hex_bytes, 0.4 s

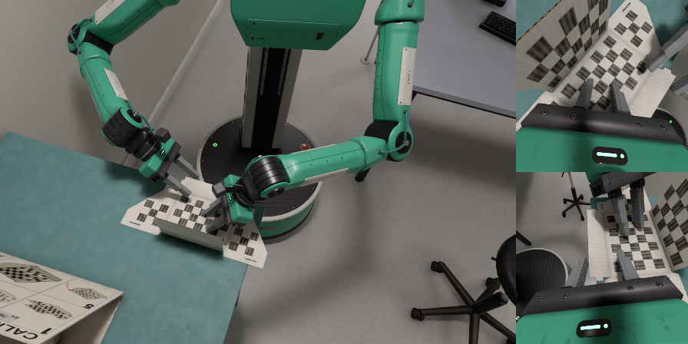R -98 848 499, 73 61 -31, -26 -18 -95, 51. L -40 862 407, -60 79 -14, -22 0 98, 30. Camera 879, 7 84 54, 100 -9 0

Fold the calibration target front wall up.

86094D7B69398099818C8800802800800800800B90
